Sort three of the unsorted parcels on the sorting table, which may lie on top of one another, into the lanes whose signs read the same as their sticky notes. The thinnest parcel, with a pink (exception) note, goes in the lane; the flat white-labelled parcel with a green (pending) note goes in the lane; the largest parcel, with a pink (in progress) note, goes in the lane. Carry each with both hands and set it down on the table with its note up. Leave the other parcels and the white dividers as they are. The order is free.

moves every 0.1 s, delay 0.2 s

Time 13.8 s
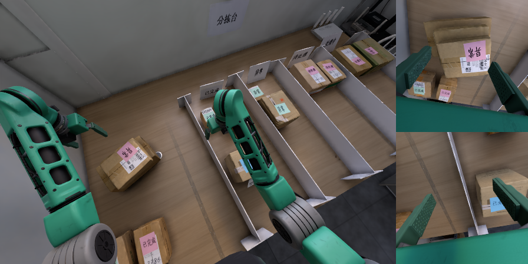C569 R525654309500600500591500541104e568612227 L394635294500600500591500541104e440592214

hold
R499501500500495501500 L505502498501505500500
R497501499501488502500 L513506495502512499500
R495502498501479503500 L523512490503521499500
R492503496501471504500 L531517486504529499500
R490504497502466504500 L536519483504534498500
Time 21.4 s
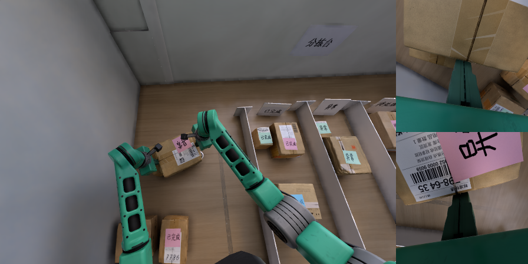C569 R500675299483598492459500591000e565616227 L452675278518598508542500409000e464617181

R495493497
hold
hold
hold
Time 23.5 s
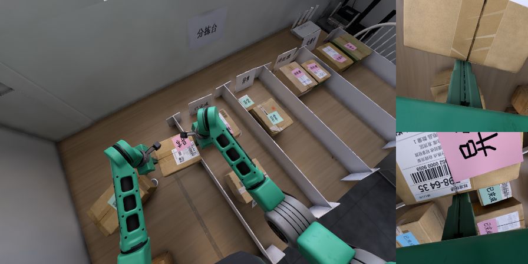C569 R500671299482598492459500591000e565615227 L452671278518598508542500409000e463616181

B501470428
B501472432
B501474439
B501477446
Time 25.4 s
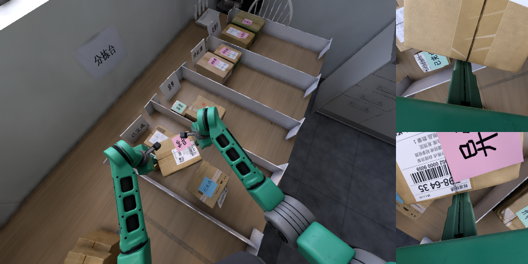C569 R500671299483598492459500591000e565615227 L452671278518598508542500409000e463617181

B501500498
B504498490
B508495480
B512493469
B515490460
B519488451
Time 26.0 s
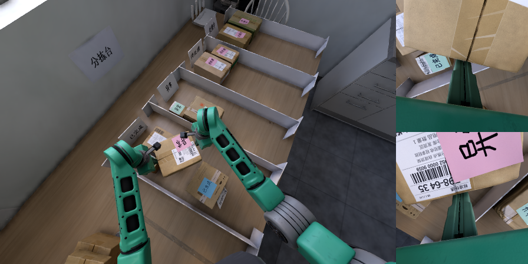C569 R500671299483598492459500591000e565615227 L452671278518598508542500409000e464616181

B522486443
B524484435
B526483429
B528481424
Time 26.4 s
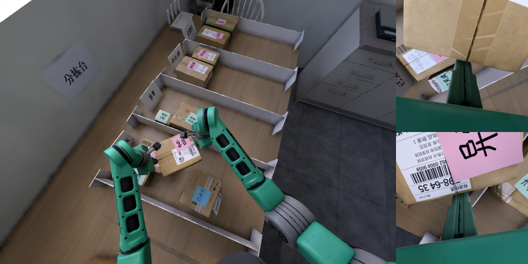C569 R500671299483598492459500591000e565615227 L452671278518598508542500409000e463616181

B530480420
B530479419
L506499502 B531479417
B531479417
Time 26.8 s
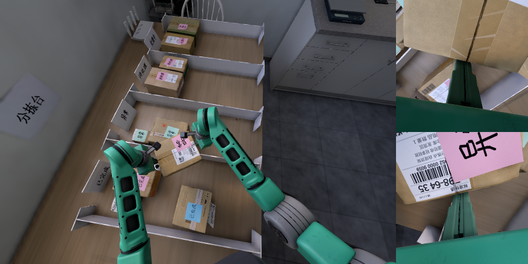C569 R500671299482598492459500591000e565615227 L452671278518598508542500409000e463616181

B530480418
B529481422
B528482425
B526483431
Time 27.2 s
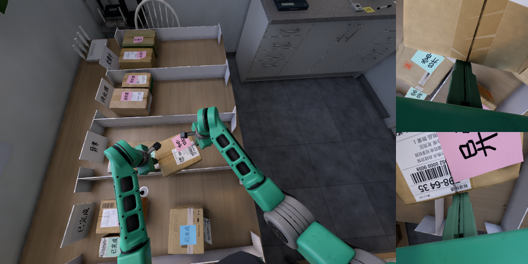C569 R500671300482598492459500591000e565615227 L452671278518598508542500409000e463617181

B523484437
B521486445
B518489453
B514491462
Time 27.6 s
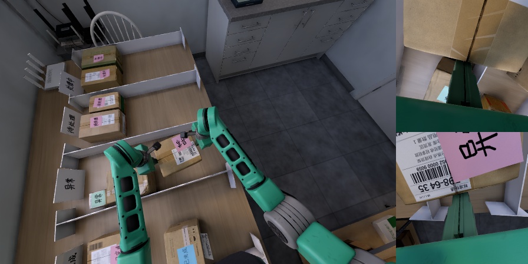C569 R500671300482598492459500591000e565615227 L452671278518598508542500409000e463617181

B510493471
B507496481
hold
hold
